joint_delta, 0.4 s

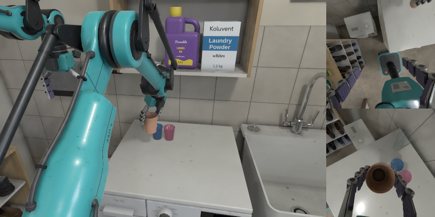R joints 3 48 122 19 74 -52, 744 -131 165, 28 30 -91, 73 -69 -1, 66. L joints -8 13 105 0 90 8, 522 107 341, 0 0 -100, 0 -100 0, 116. Torso joints 241. Camera -77 -346 620, 89 16 -43, 17 -98 -1

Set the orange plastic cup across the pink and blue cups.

R528649364508498486499 L500499500500500500500
